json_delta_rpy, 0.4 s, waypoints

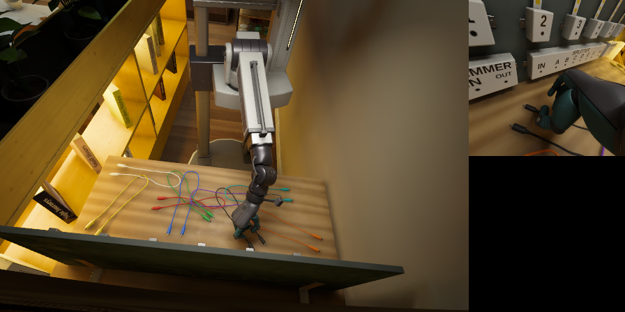R 670 -50 59, 42 20 -89, 45 -89 1, 8, tips 18 28 104, 18 67 105, 7 36 87, -9 32 78, -18 32 70. Base. Camera 907 -211 899, -57 15 -81, 12 99 9

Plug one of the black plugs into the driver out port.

{"arm": {"position": {"x": 30.9, "y": 14.3, "z": -65.3}, "rotation": {"roll": 0.6, "pitch": -0.2, "yaw": -0.7}, "thumb": {"thumb_x": 0.2, "thumb_y": -0.6, "thumb_z": 0.0}, "index": {"index_x": -0.2, "index_y": -0.2, "index_z": -0.7}, "middle": {"middle_x": -0.1, "middle_y": -0.1, "middle_z": 0.0}, "ring": {"ring_x": -0.1, "ring_y": -0.2, "ring_z": -0.1}, "little": {"little_x": 0.5, "little_y": 0.3, "little_z": 0.0}}}
